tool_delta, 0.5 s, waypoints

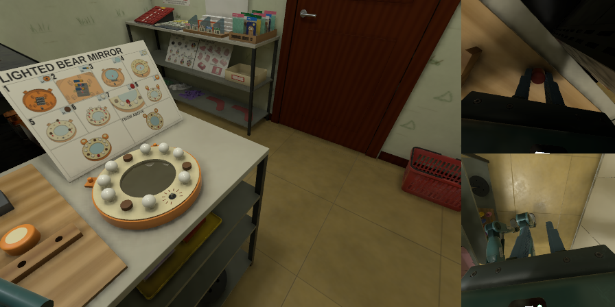R 386 291 95, 0 100 0, 93 0 -36, 30. L -704 425 300, 0 100 0, 14 0 99, 24. Base. Head 17 39. Camera 448, 0 63 78, 100 0 0

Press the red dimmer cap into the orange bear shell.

L492502474500500500476 B500500500 E500500
